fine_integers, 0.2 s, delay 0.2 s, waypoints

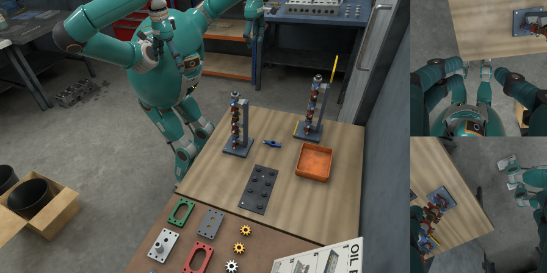R 289 -320 376, 1 0 -100, -94 34 -1, 126, tips 0 -75 146, 12 74 147, -12 74 147. L 480 -55 370, 0 0 -100, -5 -100 0, 36, tips 0 27 145, 12 -26 146, -12 -26 146. Base. Camera 871 -930 780, -45 58 -68, 84 53 -10
28881,-32029,37556,-18028,25652,-77,12610,0,-7491,14557,1152,7366,14673,-1152,7367,14672,48038,-5547,37009,31378,-859,1,3570,0,2700,14547,1151,-2600,14643,-1152,-2558,14648,0,0,0

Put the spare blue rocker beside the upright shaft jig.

28967,-32175,37491,-18025,25652,-45,12610,0,-7487,14559,1152,7360,14675,-1151,7360,14675,48139,-5712,36910,31387,-727,-26,3631,0,2741,14557,1151,-2614,14658,-1151,-2614,14658,2401,-5251,413
